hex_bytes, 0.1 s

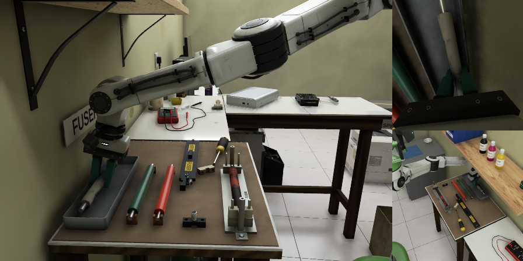R -234 364 732, -24 97 1, -97 -24 4, 22. Base. Camera 398, 0 31 95, 100 0 0

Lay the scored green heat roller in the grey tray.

7FF7ED82A800800800FF3800800800
